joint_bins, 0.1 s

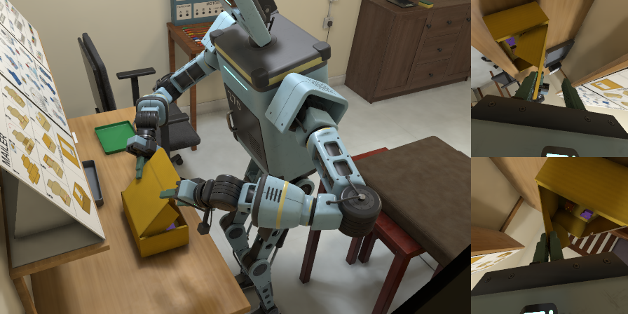R joints 52 33 -59 113 54 -38 128, 455 21 967, 37 82 -43, -74 -1 -67, 6. L joints 40 80 -32 125 -75 38 -84, 425 251 1056, 43 -72 -55, 75 -6 66, 52. Torso joints 489. Base. Camera 685 1110 1883, -37 -71 -61, -90 43 5

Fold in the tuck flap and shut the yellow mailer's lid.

128 128 128 128 128 128 128 0 147 112 123 130 110 156 161 128 128 128 128 128
